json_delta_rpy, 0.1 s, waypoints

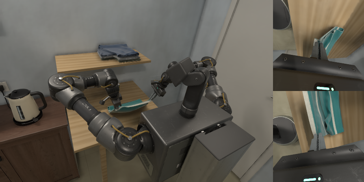R 491 -137 975, 22 38 -90, 97 1 24, 3. L 490 144 975, 23 -24 -94, 97 0 24, 4. Base. Camera -255 422 1623, 73 -41 -54, -45 -89 7

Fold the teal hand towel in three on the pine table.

{"right": {"position": {"x": 19.4, "y": 2.8, "z": 85.7}, "rotation": {"roll": -0.3, "pitch": -1.7, "yaw": -0.1}, "grip": 0.00}, "left": {"position": {"x": 20.4, "y": 3.5, "z": 86.0}, "rotation": {"roll": 0.0, "pitch": -1.8, "yaw": 0.0}, "grip": 0.00}, "base": {"forward": -0.1, "left": 0.0, "turn_left": 0.0}}
